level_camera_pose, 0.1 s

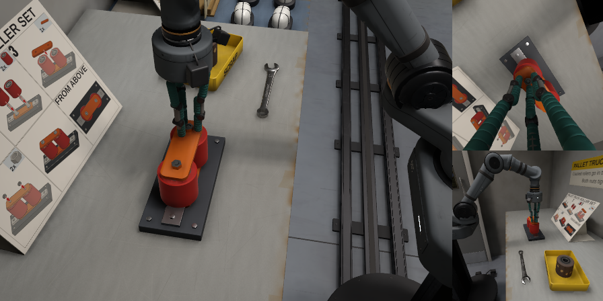R -69 632 659, 0 100 -1, 100 0 -6, 24. Base. Camera 757, 1 73 68, 100 -1 0
R483658415500600499600500494024 B500500500

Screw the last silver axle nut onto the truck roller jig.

R483658415500600499590500543024
